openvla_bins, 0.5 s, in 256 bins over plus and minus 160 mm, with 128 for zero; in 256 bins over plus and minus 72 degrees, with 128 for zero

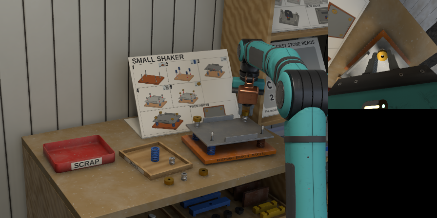R 294 8 1814, -3 93 36, 99 8 -13, 27. Camera 762, 3 -93 -36

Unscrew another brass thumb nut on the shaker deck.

128 128 128 126 184 150 95
